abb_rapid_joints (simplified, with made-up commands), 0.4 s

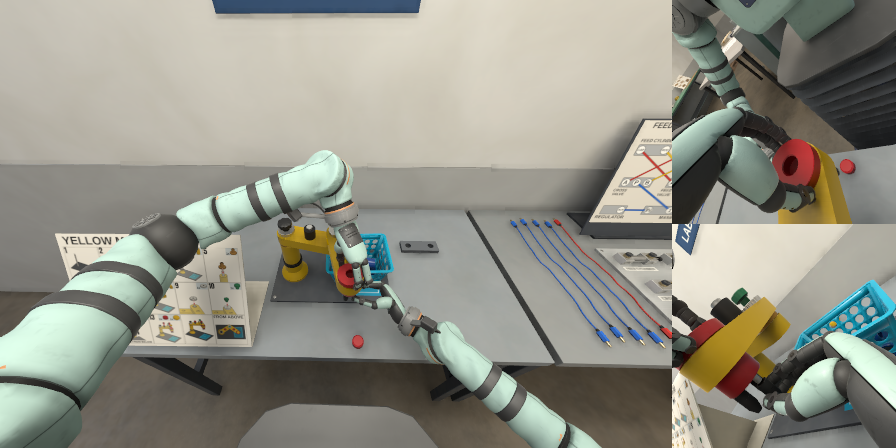R joints 5 35 -37 111 131 -12 -3, 379 -38 147, -1 100 5, 100 1 -5, 7, tips 12 28 105, 21 47 106, 6 48 105. L joints 76 28 -56 89 146 -110 -34, 376 -19 237, 0 0 -100, 82 58 0, 46, tips 13 -10 104, 20 -69 106, 6 -69 105. Torso joints 299. Base. Head 2 40. Camera 114 2 632, 72 2 -70, 3 -100 0
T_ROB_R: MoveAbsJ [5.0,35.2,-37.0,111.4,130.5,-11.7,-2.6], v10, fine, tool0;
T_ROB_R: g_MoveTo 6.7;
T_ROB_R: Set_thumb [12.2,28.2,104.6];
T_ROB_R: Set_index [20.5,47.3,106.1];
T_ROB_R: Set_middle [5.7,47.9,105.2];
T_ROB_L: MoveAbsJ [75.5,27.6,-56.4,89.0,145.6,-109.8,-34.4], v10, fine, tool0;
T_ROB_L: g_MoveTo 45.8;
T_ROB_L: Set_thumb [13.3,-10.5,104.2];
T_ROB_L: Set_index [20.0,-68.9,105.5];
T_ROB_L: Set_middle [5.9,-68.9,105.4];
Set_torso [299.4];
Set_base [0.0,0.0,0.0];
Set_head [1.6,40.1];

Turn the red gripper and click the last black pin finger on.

T_ROB_R: MoveAbsJ [5.6,36.3,-37.6,112.5,130.2,-10.3,-1.9], v20, fine, tool0;
T_ROB_R: g_MoveTo 0.0;
T_ROB_R: Set_thumb [14.4,43.2,99.6];
T_ROB_R: Set_index [18.3,38.2,102.3];
T_ROB_R: Set_middle [4.6,40.4,101.4];
T_ROB_L: MoveAbsJ [75.4,27.6,-56.4,89.0,145.6,-109.7,-34.5], v10, fine, tool0;
T_ROB_L: g_MoveTo 30.5;
T_ROB_L: Set_thumb [15.0,-38.1,97.4];
T_ROB_L: Set_index [18.9,-56.4,103.7];
T_ROB_L: Set_middle [5.4,-52.8,101.0];
